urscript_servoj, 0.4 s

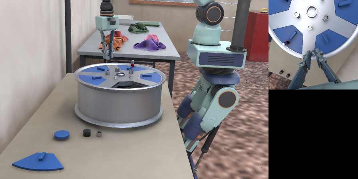R joints -10 32 -5 103 3 48 -126, 506 45 245, -5 -1 -100, 77 64 -5, 18. Torso joints 384. Base. Camera 380 1481 567, -1 -94 -33, -100 -1 5
servoj([-0.1735, 0.5612, -0.0957, 1.7914, 0.0552, 0.8430, -2.2064])
rq_move(222)
set_torso([0.384])
set_base([0.000, 0.000, 0.0000])

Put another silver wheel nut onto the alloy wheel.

servoj([-0.2688, 0.5591, 0.0672, 1.7618, -0.0170, 0.9039, -2.4850])
rq_move(255)
set_base([0.000, 0.000, 0.0001])
